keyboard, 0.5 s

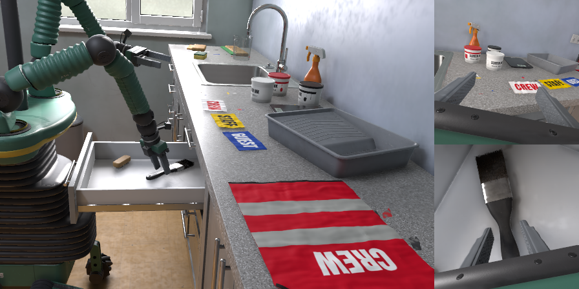R -170 722 1487, 25 93 28, 75 0 -66, 50. L -199 330 1681, 97 12 -22, -22 5 -97, 110. Base. Camera 752, 3 38 93, 100 -7 0

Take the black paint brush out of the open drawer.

R> f10 w3
